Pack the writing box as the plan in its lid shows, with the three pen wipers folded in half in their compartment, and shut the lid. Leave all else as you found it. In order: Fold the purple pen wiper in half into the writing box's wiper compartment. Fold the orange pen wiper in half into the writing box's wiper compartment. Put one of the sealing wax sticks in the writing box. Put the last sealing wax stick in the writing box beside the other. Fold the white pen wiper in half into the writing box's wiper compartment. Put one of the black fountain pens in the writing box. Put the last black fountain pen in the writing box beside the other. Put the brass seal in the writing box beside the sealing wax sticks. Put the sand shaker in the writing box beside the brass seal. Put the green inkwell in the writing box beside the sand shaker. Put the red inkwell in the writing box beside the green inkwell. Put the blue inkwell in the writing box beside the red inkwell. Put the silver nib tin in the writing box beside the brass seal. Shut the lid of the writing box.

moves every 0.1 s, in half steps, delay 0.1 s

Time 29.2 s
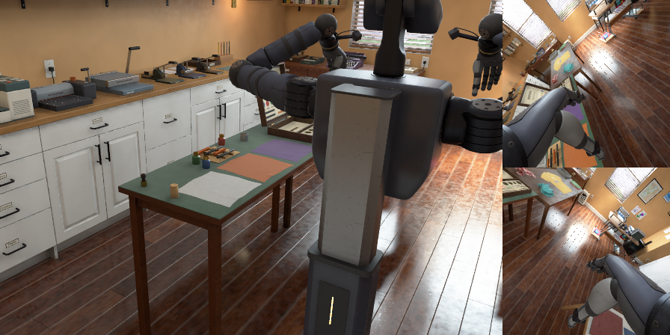C522 R680568604500600500552500585096t515488623i521606624m504606625r487607622l472604602e713551524 L578573651500600500448500415096t515512623i521394624m504394625r487393622l472396602e495566628

B534501494
R505504504 B541500492
B548500490
B554499491
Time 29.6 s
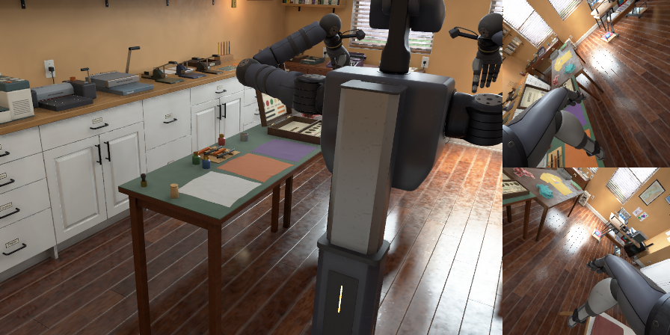C522 R689568620500600500552500585096t515488623i521606624m504606625r487607622l472604602e722551539 L586574666500600500448500414096t515512623i521394624m504394625r487393622l472396602e504566642

B560499492
B564499493
B568499494
B570498494
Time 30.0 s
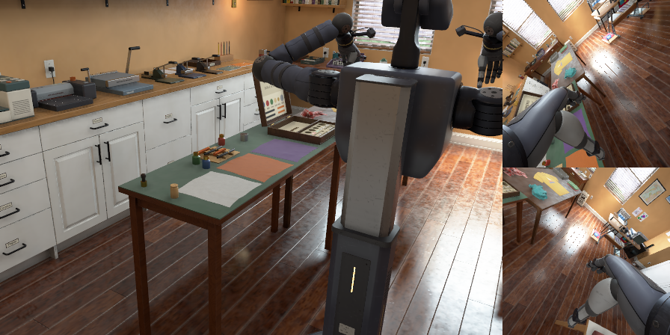C522 R704568642500600500553500585096t515488623i521606624m504606625r487607622l472604602e736551561 L601574690500600500448500415096t515512623i521394624m504394625r487393622l472396602e518566665

B572498495
B573498497
B573498499
B571499500
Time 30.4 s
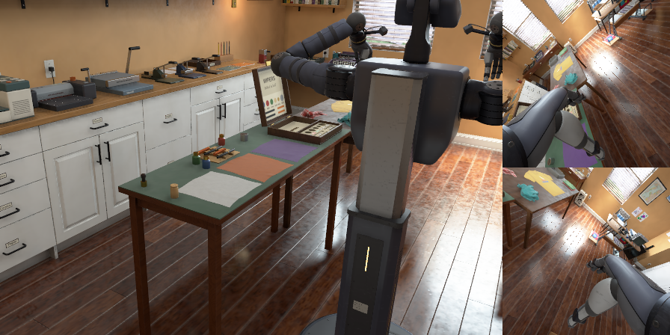C522 R722568667500600500554500584096t515488623i521606624m504606625r487607622l472604602e752551585 L620574716500600500447500416096t515512623i521394624m504394625r487393622l472396602e536566692

B569499502
B566499502
B562499501
B556499502
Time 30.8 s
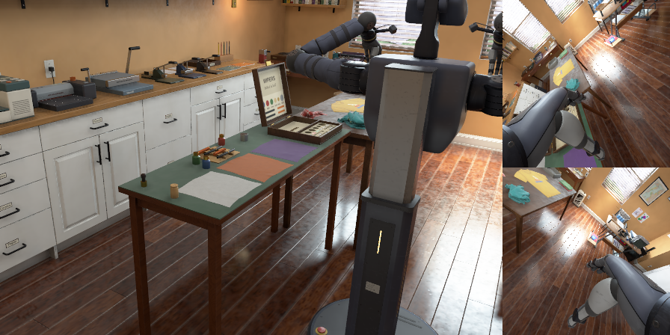C522 R737569691500600500554500584096t515488623i521606624m504606625r487607622l472604602e767551609 L635574740500600500447500416096t515512623i521394624m504394625r487393622l472396602e551566716

B551499502
B545499502
B538499502
B529499502
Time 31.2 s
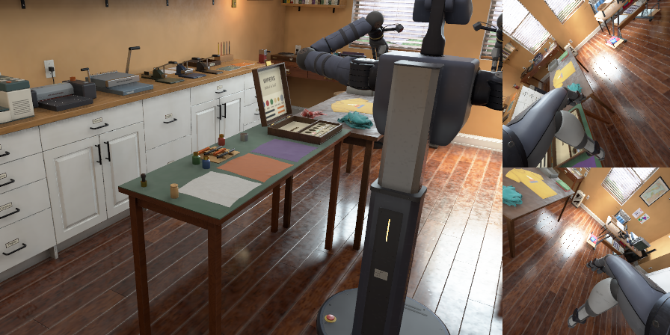C522 R747569708500600500554500584096t515488623i521606624m504606625r487607622l472604602e778551626 L646574757500600500446500416096t515512623i521394624m504394625r487393622l472396602e562566733

B522499502
B514499502
hold
B502499503
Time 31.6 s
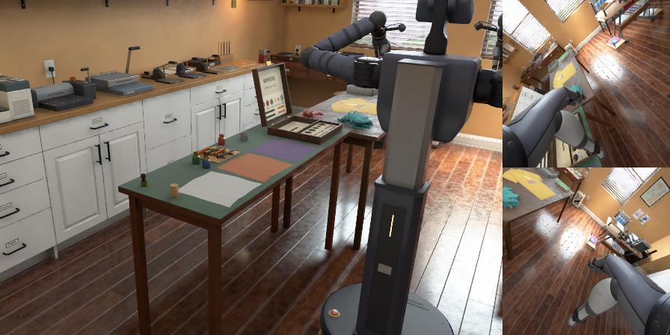C522 R750569714500600500553500585096t515488623i521606624m504606625r487607622l472604602e781551632 L648574762500600500447499415096t515512623i521394624m504394625r487393622l472396602e565566738

B502499507
B505499514
B507499522
R501502506 L500502504 B509499529
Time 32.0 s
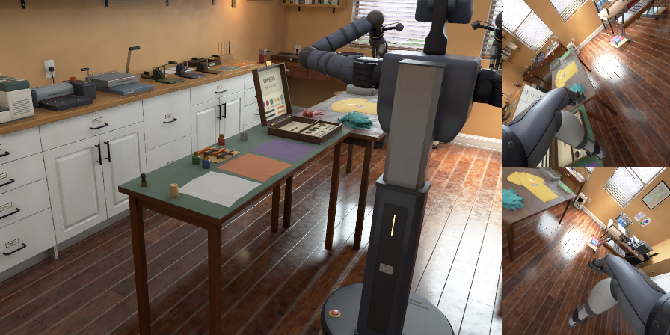C522 R748568719500600500550500587096t515488623i521606624m504606625r487607622l472604602e782551639 L644574763500600500450500413096t515512623i521394624m504394625r487393622l472396602e562566736

B511500537
L496500500 B513500543
B515500549
R498500501 B517500555
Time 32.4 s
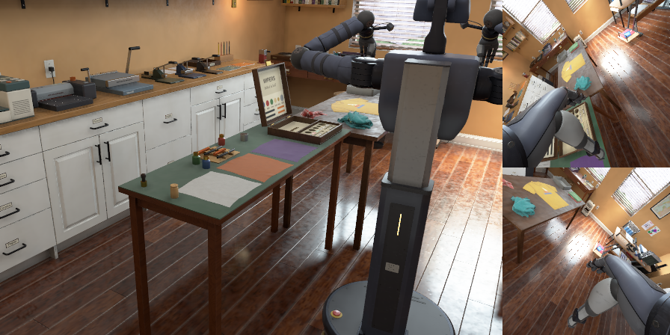C522 R738568734500600500540500592096t515488623i521606624m504606625r487607622l472604602e782551659 L630574766500600500460500408096t515512623i521394624m504394625r487393622l472396602e552566730

B519500561
R499500503 B520501567
B521501573
L496500499 B523501578
